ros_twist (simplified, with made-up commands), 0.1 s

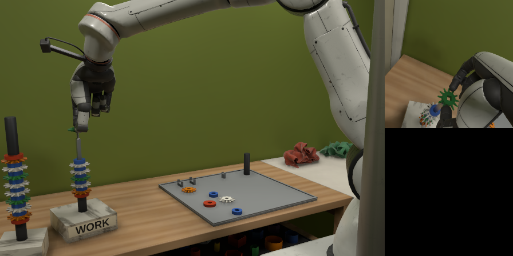R 601 438 262, 5 14 -99, 99 -10 3, 21, tips 24 37 155, 24 97 157, 9 63 96, -14 58 86, -30 57 77. Base. Camera -384 588 448, 89 -42 -19, -43 -90 -1

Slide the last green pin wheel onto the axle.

twist: {linear: {x: 0.000, y: 0.002, z: -0.027}, angular: {x: 0.02, y: 0.03, z: -0.01}}
gripper: {position: 0.006}
thumb: {thumb_x: 0.000, thumb_y: 0.000, thumb_z: 0.000}
index: {index_x: 0.000, index_y: 0.000, index_z: 0.000}
middle: {middle_x: 0.000, middle_y: 0.000, middle_z: 0.000}
ring: {ring_x: 0.000, ring_y: 0.000, ring_z: 0.000}
little: {little_x: 0.000, little_y: 0.000, little_z: 0.000}
cmd_vel: {linear: {x: 0.000, y: 0.000}, angular: {z: 0.00}}
